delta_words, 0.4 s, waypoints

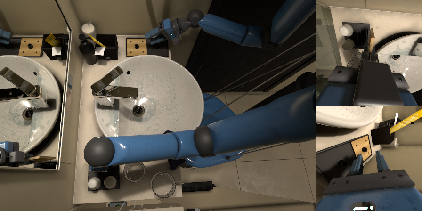R 28 822 606, -83 55 -9, -55 -83 -2, 38. L -140 755 59, -15 99 3, 7 -2 100, 7. Camera 909, 7 95 32, 100 -8 0

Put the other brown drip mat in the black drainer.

R right 12 up 49 near 82 tipnear 11 ccw 9 tipright 11 L right 62 up 38 away 50 tipaway 4 cw 28 tipleft 23 close 7
